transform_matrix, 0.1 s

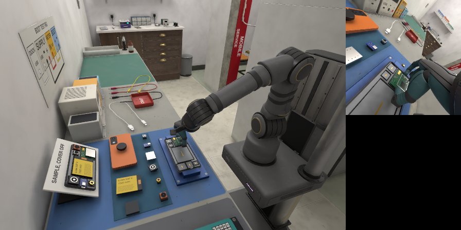R 411 -53 26, 4 0 -100, -1 -100 0, 25, tips 14 13 91, 14 64 92, 6 38 54. Base. Camera 616 469 503, -27 -80 -54, -95 32 1
matrix: 0.999 -0.010 0.038 0.411 -0.010 -1.000 0.002 -0.053 0.038 -0.003 -0.999 0.026; gripper: 0.025; thumb: 0.014 0.013 0.091; index: 0.014 0.064 0.092; middle: 0.006 0.038 0.054
base: 0.000 0.000 0.000

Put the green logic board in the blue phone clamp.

matrix: 0.999 -0.010 0.038 0.411 -0.010 -1.000 0.003 -0.053 0.038 -0.003 -0.999 0.026; gripper: 0.028; thumb: 0.014 0.010 0.091; index: 0.014 0.066 0.092
base: 0.000 0.000 0.001
